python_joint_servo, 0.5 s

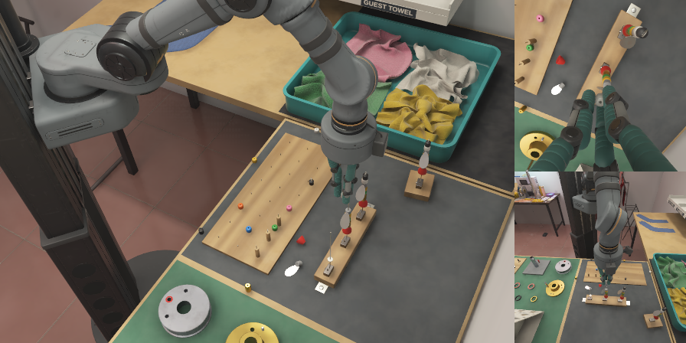R joints 40 -4 50 95 -13 42 25, 507 -337 995, -2 -1 -100, 94 34 -2, 12. Torso joints 924. Base. Camera 185 -996 1908, 14 64 -75, 95 -31 -9
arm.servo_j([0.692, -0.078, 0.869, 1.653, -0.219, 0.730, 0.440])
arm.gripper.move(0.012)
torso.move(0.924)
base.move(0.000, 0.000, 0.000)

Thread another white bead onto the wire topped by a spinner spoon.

arm.servo_j([0.701, -0.078, 0.909, 1.618, -0.184, 0.711, 0.401])
arm.gripper.move(0.007)
